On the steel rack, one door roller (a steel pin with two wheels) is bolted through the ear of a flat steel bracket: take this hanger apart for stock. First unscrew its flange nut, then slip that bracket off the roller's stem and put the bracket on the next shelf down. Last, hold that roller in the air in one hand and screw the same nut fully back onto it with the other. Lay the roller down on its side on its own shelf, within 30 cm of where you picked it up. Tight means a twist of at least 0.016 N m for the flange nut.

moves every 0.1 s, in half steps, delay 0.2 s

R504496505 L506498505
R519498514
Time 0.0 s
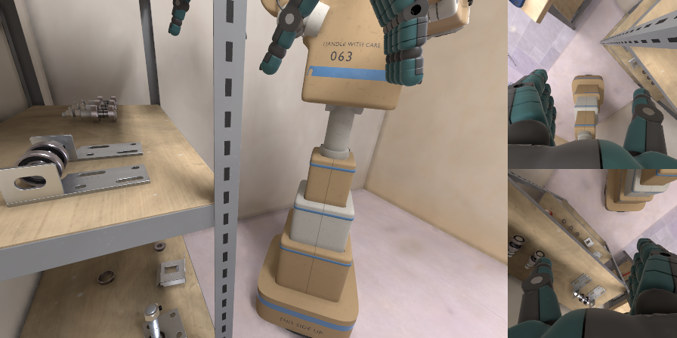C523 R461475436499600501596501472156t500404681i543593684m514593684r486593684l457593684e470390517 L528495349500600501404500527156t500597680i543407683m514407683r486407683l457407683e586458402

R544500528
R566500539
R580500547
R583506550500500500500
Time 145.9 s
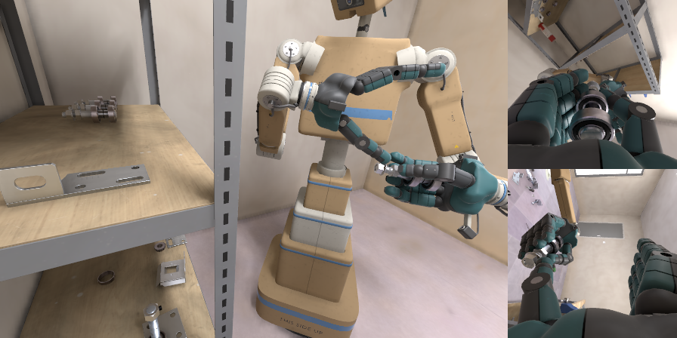C523 R573519379597513482513401497156t500406681i543593683m514593683r486593683l457593683e515559456 L588549379402492517491443418017t500525677i543482684m514482684r486482684l457482684e680564445

R496544512
R498538529t500498499
R503524542
R506508549t500501500
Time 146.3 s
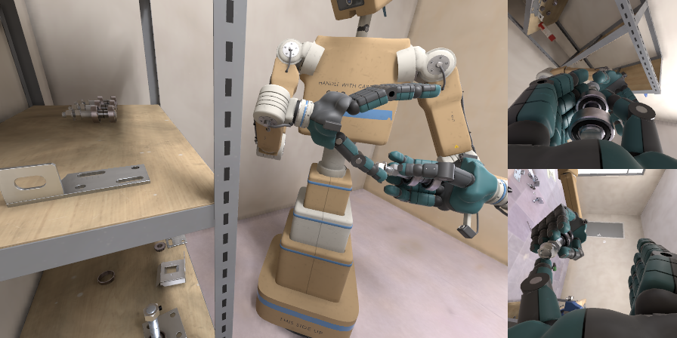C523 R572529376597513481512401498156t500403680i543593683m514593683r486593683l457593683e516561459 L588548379402492517490443418017t500525677i543482684m514482684r486482684l457482684e680564445

R510488547
R509472542
R510458527
R508452513
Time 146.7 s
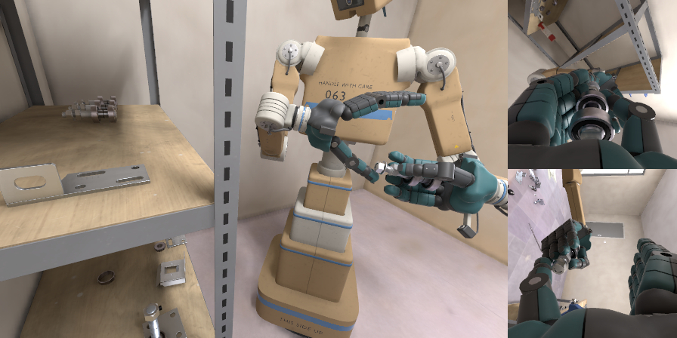C523 R574532385597513481512401498156t500403680i543593683m514593683r486593683l457593683e520566467 L588548379402491517491443418017t500525677i543482684m514482684r486482684l457482684e680564445

R505450494
R500456477
R495472464
R492488454
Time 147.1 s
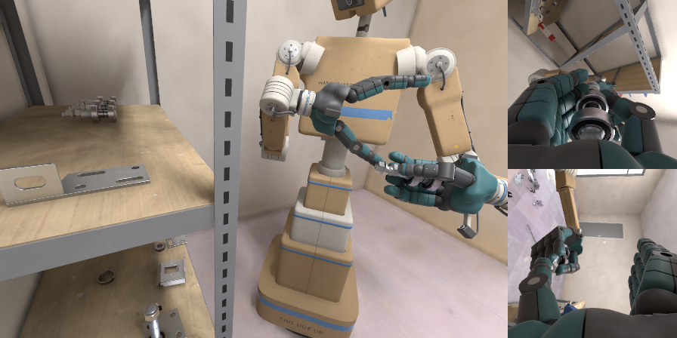C523 R575522388597513481513401497156t500404680i543593683m514593683r486593683l457593683e520564463 L588548379402491517491443418017t500525677i543482684m514482684r486482684l457482684e680564445

R489510454t500498500
R488524463
R488540476t500495498
R490550493t500493497
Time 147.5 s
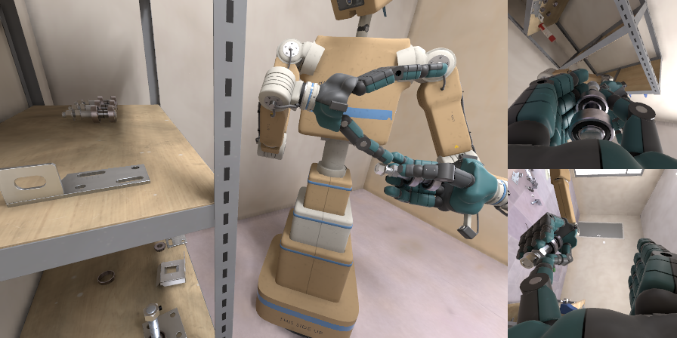C523 R574519378597513482513401497156t500408682i543593683m514593683r486593683l457593683e516559456 L588549379402492517490443418017t500525677i543482684m514482684r486482684l457482684e680564445

R495546514
R500538530
R503524542t500501500
R506508549
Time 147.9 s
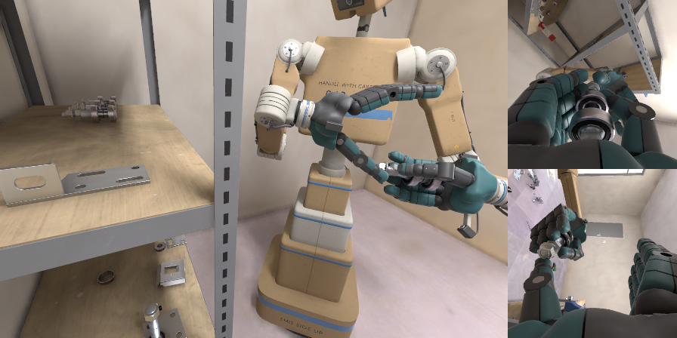C523 R572529376597513481512401498156t500403680i543593683m514593683r486593683l457593683e517561459 L588548379402492517490443418017t500525677i543482684m514482684r486482684l457482684e680564445

R507488548
R509472542
R510458527
R509452512
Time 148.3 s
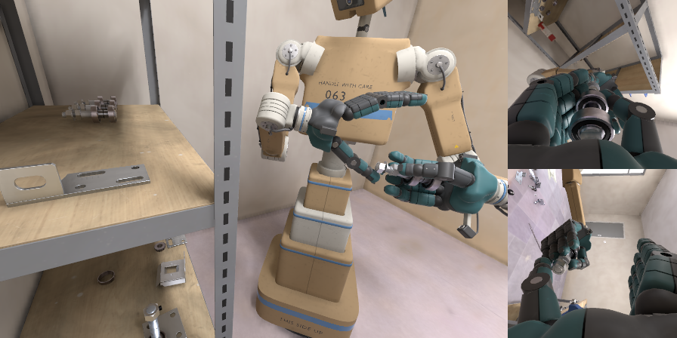C523 R574532385597513481513401498156t500403680i543593683m514593683r486593683l457593683e521566467 L588548379402491517491443418017t500525677i543482684m514482684r486482684l457482684e680564445

R503452492
R500458480
R498472486
Rt500501501
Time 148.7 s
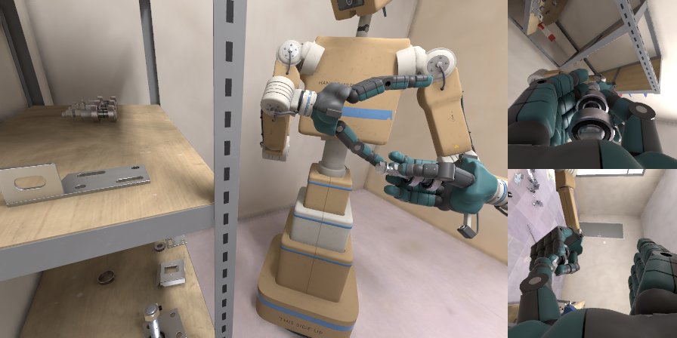C523 R576523387597513481513401497156t500403680i543593683m514593683r486593683l457593683e521564463 L588548379402491517491443418017t500525677i543482684m514482684r486482684l457482684e680564445

hold
R499500502
R498500496
R496498479t500498499
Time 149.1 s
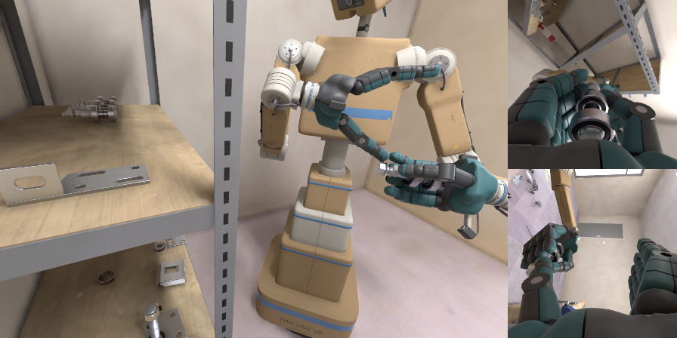C523 R576519385597513481513401496156t500405681i543593683m514593683r486593683l457593683e519562460 L588549379402492517491443418017t500525677i543482684m514482684r486482684l457482684e680564445

R492498461
R488512456t500496498
R488526463t500495497
R490542477
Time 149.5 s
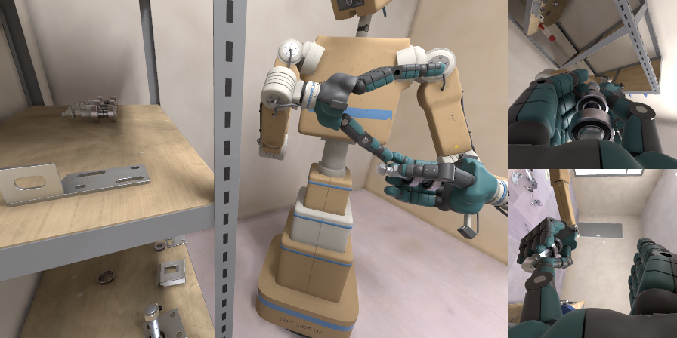C523 R575519381597513481513401497156t500407682i543593683m514593683r486593683l457593683e518560457 L588549379402492517491443418017t500525677i543482684m514482684r486482684l457482684e680564445

R492548494t500493496
R495544514t500494497
R498538529t500496498
R503524542t500500501
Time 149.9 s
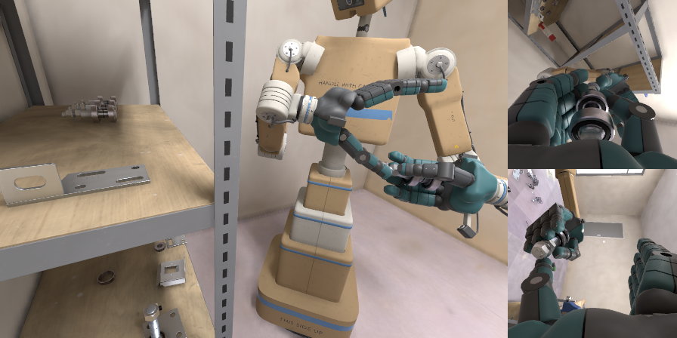C523 R573527375597513481512401498156t500404680i543593683m514593683r486593683l457593683e517560457 L588548379402492517490443418017t500525677i543482684m514482684r486482684l457482684e680564445

R507508548t500502501
R508488546500500500500
R509472542t500503501
R508458529
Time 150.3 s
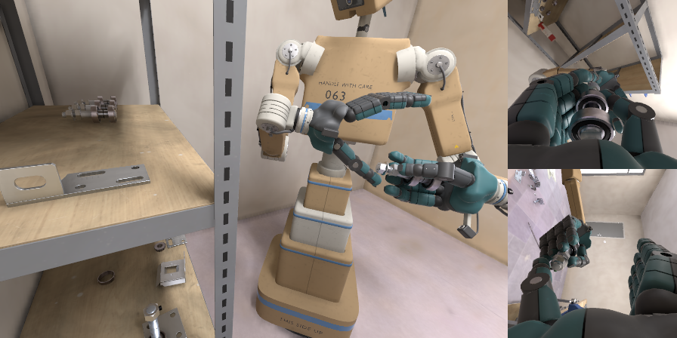C523 R574533383597513481512401498156t500401679i543593683m514593683r486593683l457593683e521565465 L588548379402492517490443418017t500525677i543482684m514482684r486482684l457482684e680564445

R508452513
R503452492
R500458477
R495470464
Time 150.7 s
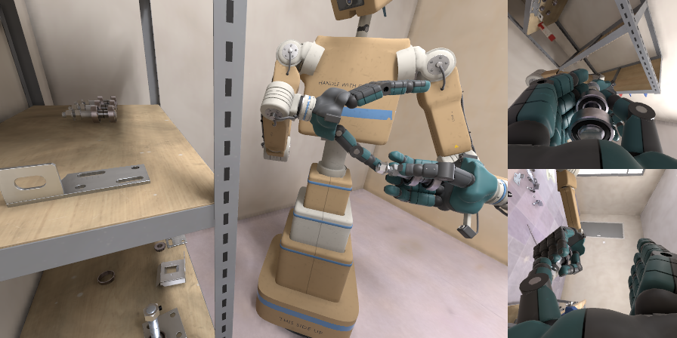C523 R576525388597513480512401497156t500403680i543593683m514593683r486593683l457593683e522565465 L588548379402491517491443418017t500525677i543482684m514482684r486482684l457482684e680564445

R492484454
R490508453
R489526462t500497499
R490542477
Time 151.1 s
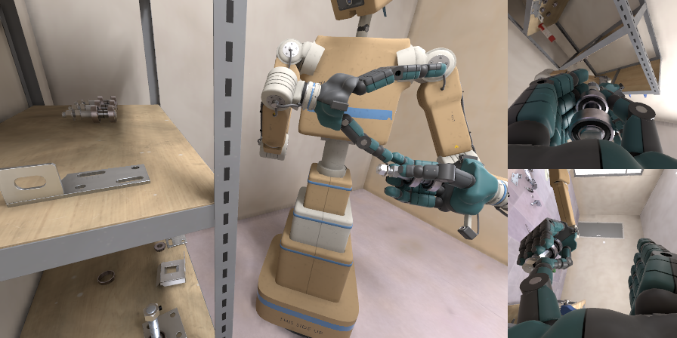C523 R576519381597513481512401496156t500406681i543593683m514593683r486593683l457593683e518560457 L588549379402492517491443418017t500525677i543482684m514482684r486482684l457482684e680564445

R491548496t500494498
R495544514
R498538529
R503524542
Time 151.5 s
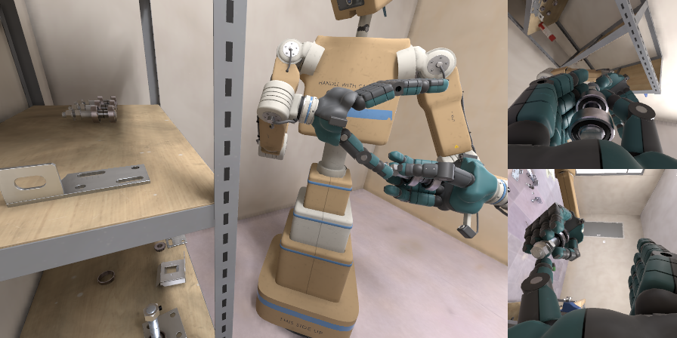C523 R574527375597512481512401498156t500404680i543593683m514593683r486593683l457593683e518560457 L588548379402492517490443418017t500525677i543482684m514482684r486482684l457482684e680564445

R506508549
R510488547t500502500
R510472540t500502501
R510460527
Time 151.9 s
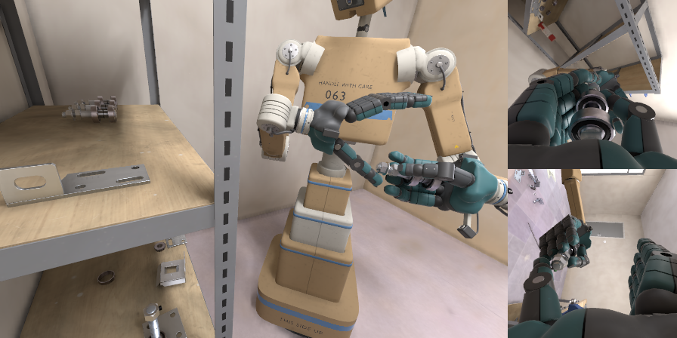C523 R575533383597512481512401498156t500401679i543593683m514593683r486593683l457593683e521565465 L588548379402492517490443418017t500525677i543482684m514482684r486482684l457482684e680564445

R508452513
R503452492
R500456477
R495470464t500502500
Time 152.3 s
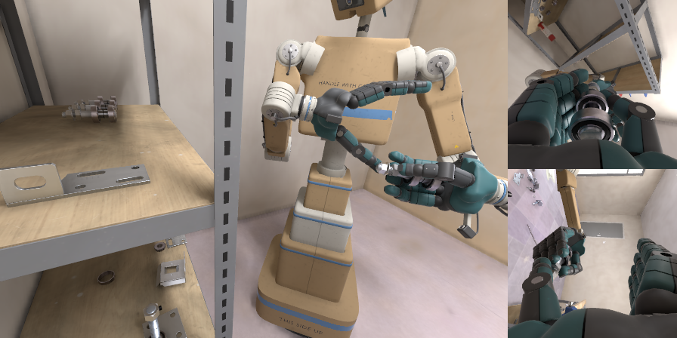C523 R577525388597513480512401497156t500402680i543593683m514593683r486593683l457593683e523566465 L588548379402491517491443418017t500525677i543482684m514482684r486482684l457482684e680564445

R492486454t500502501
R489508452
R488526463
R488542476t500496497
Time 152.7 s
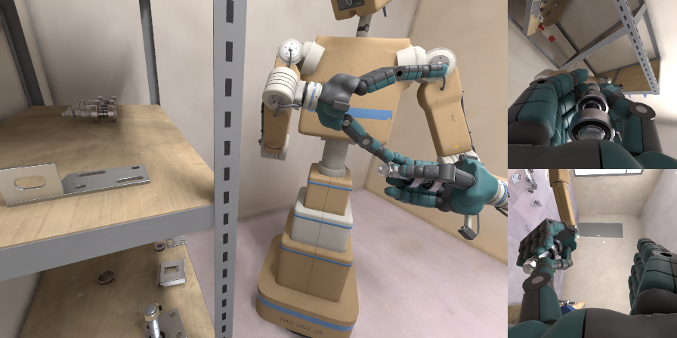C523 R576519381597513481512401496156t500407682i543593683m514593683r486593683l457593683e519560457 L588549379402492517491443418017t500525677i543482684m514482684r486482684l457483684e680564445

R492548494t500494497
R495544514t500495497
R498540526t500496498
R498536523t500497498
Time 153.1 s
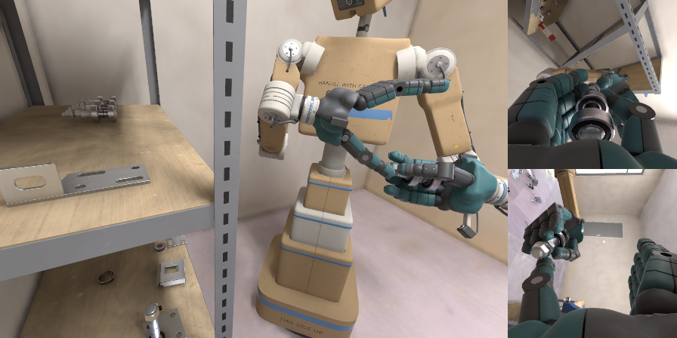C523 R574527375597512481512401498156t500406681i543593683m514593683r486593683l457593683e518560457 L588548379402492517490443418017t500525677i543482684m514482684r486482684l457482684e680564445

R496532515t500499499
R497520508t500501500
Rt500501501
hold
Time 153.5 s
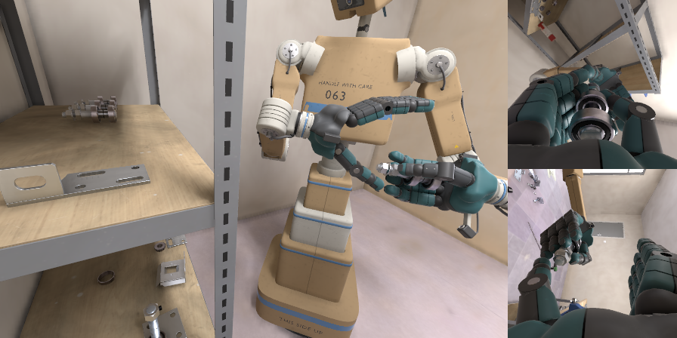C523 R574535379597512481512401498156t500402679i543593683m514593683r486593683l457593683e521564463 L588548379402492517491443418017t500525677i543482684m514482684r486482684l457482684e680564445

hold
R504482525
R508468543
R510464547
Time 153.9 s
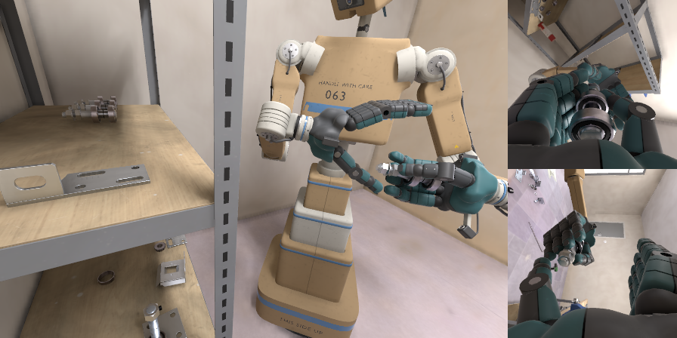C523 R574536379597512481512401498156t500403680i543593683m514593683r486593683l457593683e521565464 L588548379402492517491443418017t500525677i543482684m514482684r486482684l457482684e680564445

R510464540
R508458523
R505452506
R502452487
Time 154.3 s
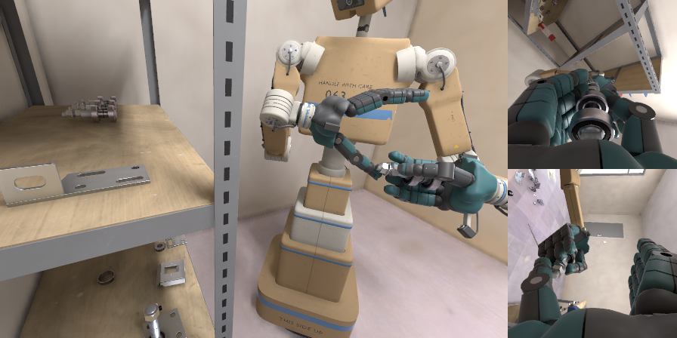C523 R576530387597513480512401497156t500403680i543593683m514593683r486593683l457593683e524566467 L588548379402491517491443418017t500525677i543482684m514482684r486482684l457482684e680564445

R499460474
R495476464
R491492456t500501500
R490512457
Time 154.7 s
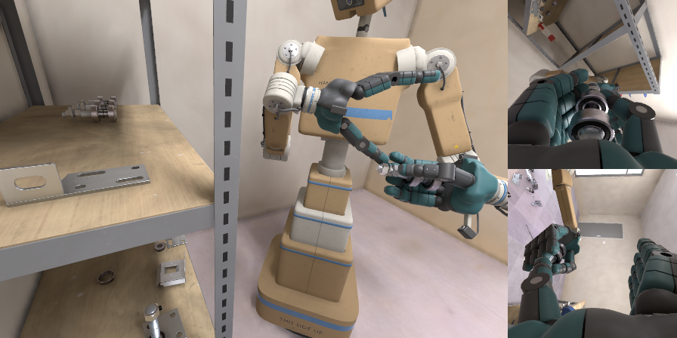C523 R577521385597513481513401497156t500403680i543593683m514593683r486593683l457593683e521563460 L588549378402492517491443418017t500525677i543482684m514482684r486482684l457483684e680564445

R489528464t500498499
R491540478
R492544494t500496498
R495542514t500497499
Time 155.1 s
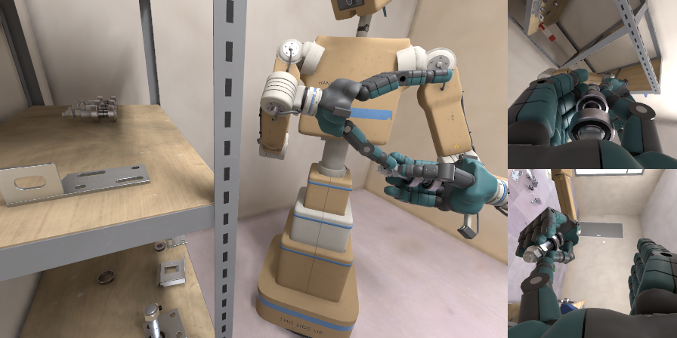C523 R575522376597513481513401497156t500406681i543593683m514593683r486593683l457593683e518559455 L588549379402492517490443418017t500525677i543482684m514482684r486482684l457482684e680564445

R498538526t500499499
R499536524t500500501
R496532515
R497518508
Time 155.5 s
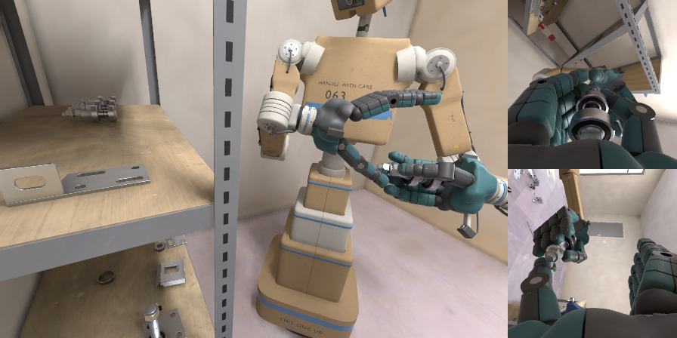C523 R574532377597512481512401498156t500403680i543593683m514593683r486593683l457593683e520563461 L588548379402492517490443418017t500525677i543482684m514482684r486482684l457482684e680564445

R498504503
hold
hold
R495504506t500503500i500497500m500497500r500497500l500497500
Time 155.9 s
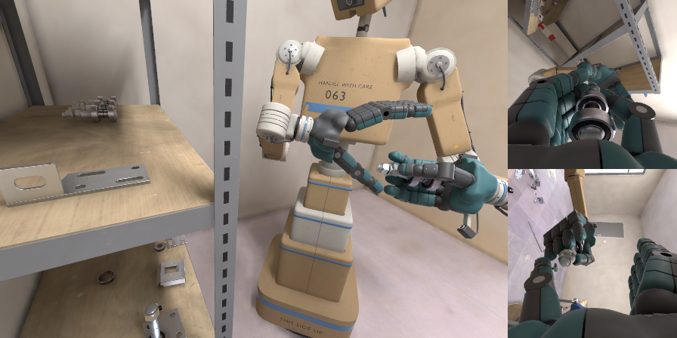C523 R574537379597512481512401498156t500403680i543593683m514593683r486593683l457593683e521565464 L588548379402492517491443418017t500525677i543482684m514482684r486482684l457482684e680564445

R492510507t500509500i500491500m500491500r500491500l500491500
R491512508t500512499i500487500m500487500r500487500l500487500
R492512507t500510499i500488500m500488500r500488500l500488500
R492512507t500509499i500488500m500488500r500488500l500488500
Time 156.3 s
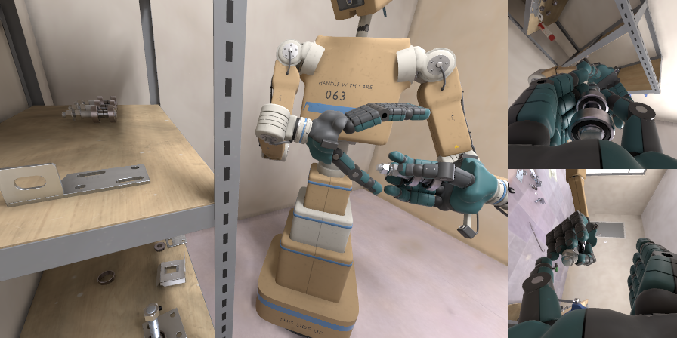C523 R573538379597512481512401498156t500406681i543590684m514590684r486590684l457590684e521565465 L588548379402492517491443418017t500525677i543482684m514482684r486482684l457482684e680564445

R491512506t500510499i500488500m500488500r500488500l500488500
R490512507t500511500i500488500m500488500r500488500l500488500
R491514508t500511500i500488500m500488500r500488500l500488500
R492512507t500511500i500488500m500488500r500488500l500488500
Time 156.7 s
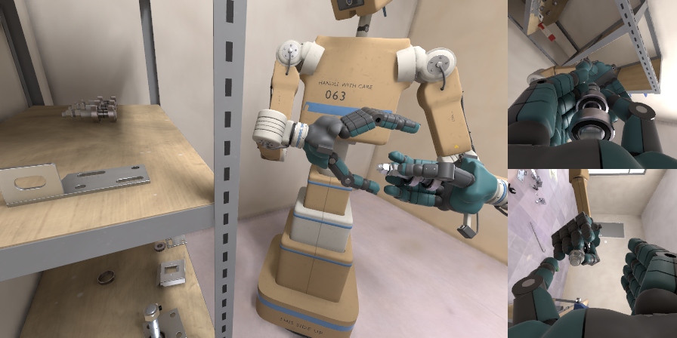C523 R572541380597512481512401498130t500418681i543574684m514574684r486574684l457574684e520566466 L588548379402492517491443418017t500525677i543482684m514482684r486482684l457482684e680564445

R492512507t500511500i500488500m500488500r500488500l500488500
R492512507t500511500i500488500m500488500r500488500l500488500
R491512508t500511500i500488500m500488500r500488500l500488500
R491512508t500511500i500488500m500488500r500488500l500488500
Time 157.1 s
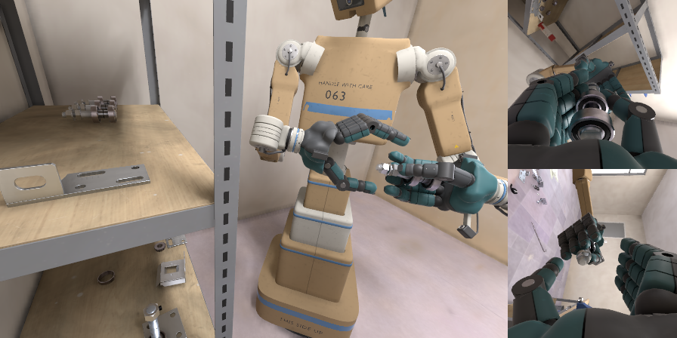C523 R570545381597512481512401498105t500430681i543560684m514560684r486560684l457560684e519567468 L588548379402492517491443418017t500525677i543482684m514482684r486482684l457482684e680564445

R492512507497500500500t500511500i500488500m500488500r500488500l500488500
R494508505489500502500t500511500i500488500m500488500r500488500l500488500
R495504504482498504500t500511500i500488500m500488500r500488500l500488500
R496502505476498505500t500511500i500495500m500495500r500495500l500495500
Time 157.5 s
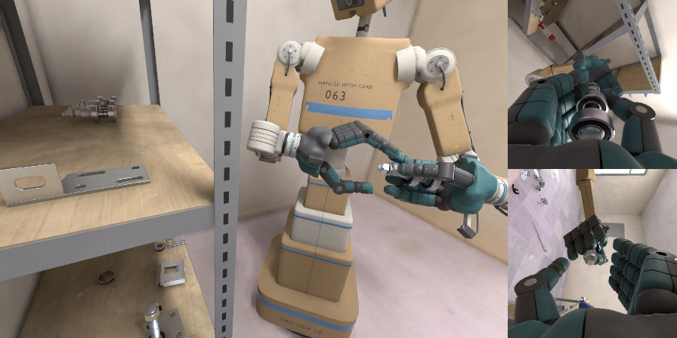C523 R569548382597512481512401498080t500441681i543546684m514546684r486546684l457546684e518567470 L588548379402492517491443418017t500525677i543482684m514482684r486482684l457482684e680564445

R498498503474496505500t500512500i500495500m500495500r500495500l500495500
R499496502474496505500t500512500
R499496502474498505500t500502500
R499498504474498505500t500508498i500495499m500495499r500495499l500495499
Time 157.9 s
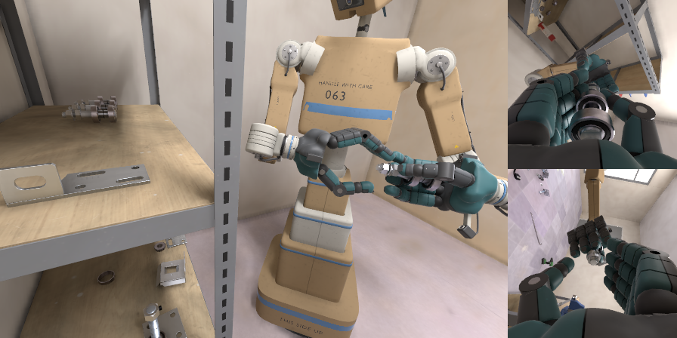C523 R568549383597512481515402515060t500452681i543537684m514537684r486537684l457537684e518568471 L588548379402492517491443418017t500525677i543482684m514482684r486482684l457482684e680564445

R499498504474496505500t500505500i500499500m500499500r500499500l500499500
R500496503474496505500t500506498i500498499m500498499r500498499l500498499
R499496502475498504500t500512497i500496499m500496499r500496499l500496499
R499496502475498504500t500501500i500501500m500501500r500501500l500501500
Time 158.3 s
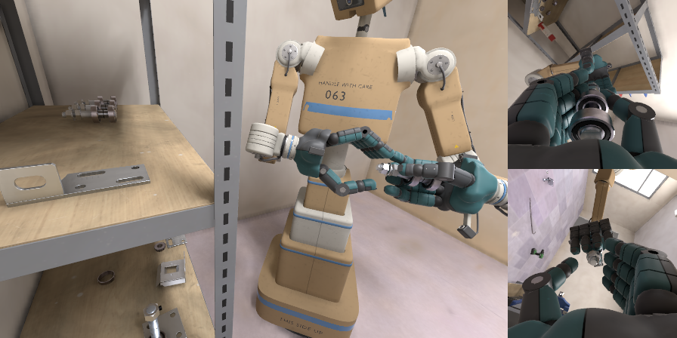C523 R568549383597512481518408535048t500459680i543533683m514533683r486533683l457533683e518568471 L588548379402492517491443418017t500525677i543482684m514482684r486482684l457482684e680564445

R499498504475498506500t500500501
R499496504475496506500
R499496504474496505500
R499498502475498504500
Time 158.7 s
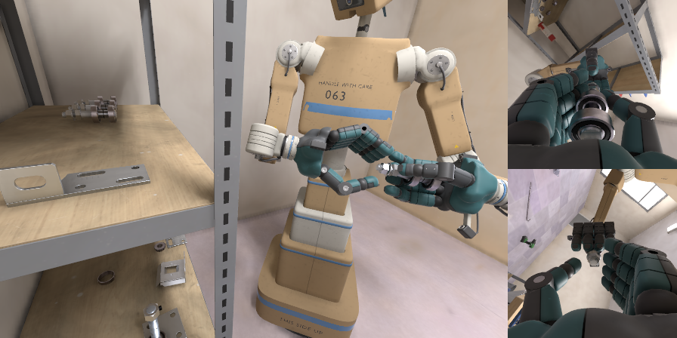C523 R568549382597512481521417552043t500464679i543532683m514532683r486532683l457532683e518568471 L588548379402492517491443418017t500525677i543482684m514482684r486482684l457482684e680564445

R499498502475498504500
R500496503474496505500i500501500m500501500r500501500l500501500
R499496504474496505500
R498496503474498505500
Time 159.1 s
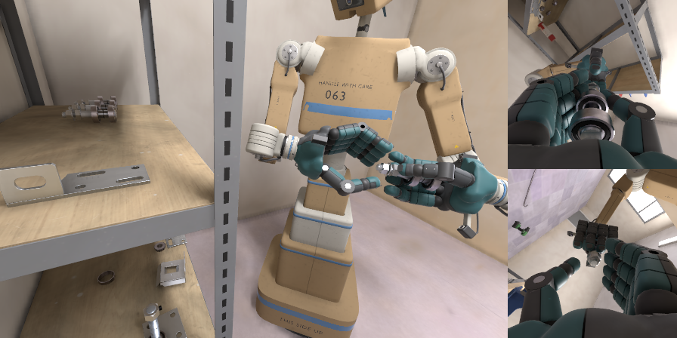C523 R569549382597512481522430568046t500462680i543534683m514534683r486534683l457534683e518568471 L588548379402492517491443418017t500525677i543482684m514482684r486482684l457482684e680564445

R498498503474498505500
R500498503476498505500
R500498503476496505500
R500496503474496505500
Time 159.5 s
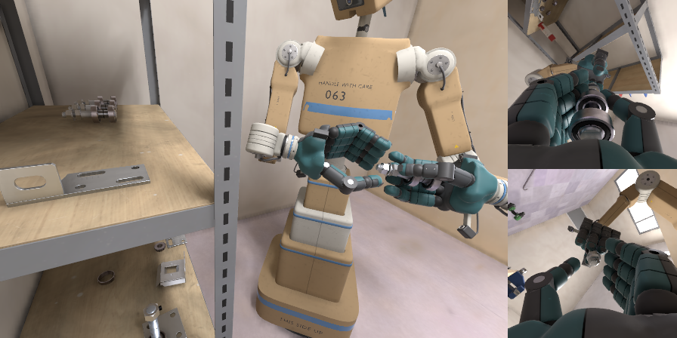C523 R568549382597512481523446581046t500462680i543534683m514534683r486534683l457534683e518568471 L588548379402492517491443418017t500525677i543482684m514482684r486482684l457482684e680564445

R499496502474498505500
R500496503475498504500
R503496502476498505500
R509498502485498504500
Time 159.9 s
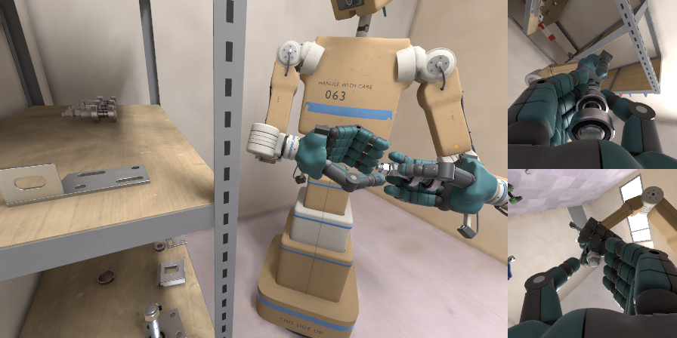C523 R569549382597512481523463590046t500462680i543534683m514534683r486534683l457534683e518568471 L588548379402492517491443418017t500525677i543482684m514482684r486482684l457482684e680564445

R514498501
hold
hold
hold
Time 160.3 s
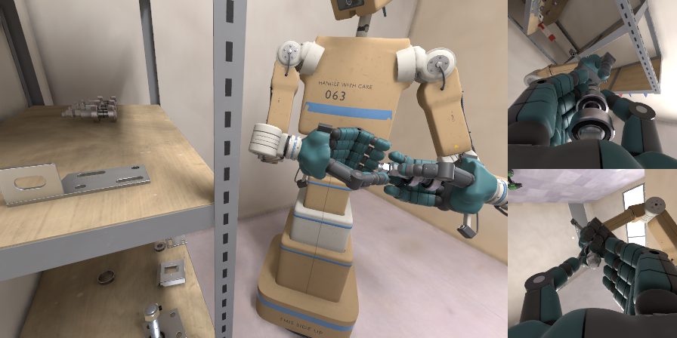C523 R571550382597512481522474594046t500462680i543534683m514534683r486534683l457534683e521568471 L588548379402492517491443418017t500525677i543482684m514482684r486482684l457482684e680564445

R502496504t500503500i500498500m500498500r500498500l500498500
R506498505t500505500i500495500m500495500r500495500l500495500
hold
Rt500505500i500496500m500496500r500496500l500496500
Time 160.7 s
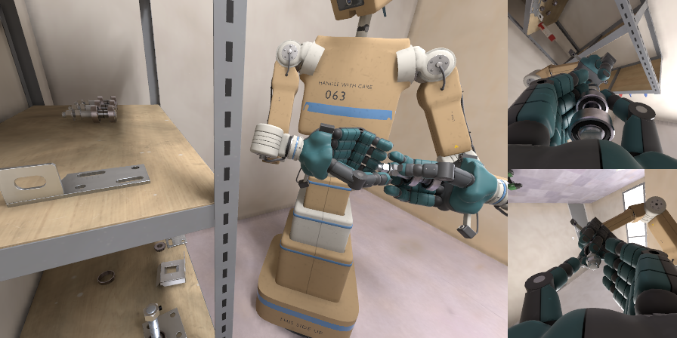C523 R572550382597512481522474594045t500463680i543534683m514534683r486534683l457534683e521568471 L588548379402492517491443418017t500525677i543482684m514482684r486482684l457482684e680564445

R498496503t500505500i500496500m500496500r500496500l500496500
Rt500505500i500496500m500496500r500496500l500496500
Rt500505500i500496500m500496500r500496500l500496500
Rt500505500i500496500m500496500r500496500l500496500
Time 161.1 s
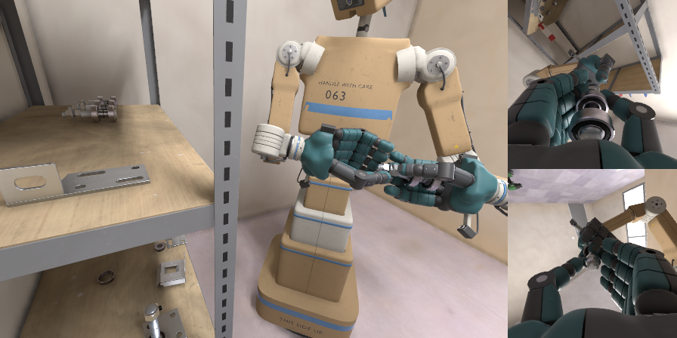C523 R572550382597512481522474594034t500468680i543528683m514528683r486528683l457528683e522568471 L588548379402492517491443418017t500525677i543482684m514482684r486482684l457482684e680564445

Rt500505500i500496500m500496500r500496500l500496500
Rt500505500i500496500m500496500r500496500l500496500
Rt500505500i500496500m500496500r500496500l500496500
Rt500505500i500496500m500496500r500496500l500496500
Rt500505500i500496500m500496500r500500501l500496500
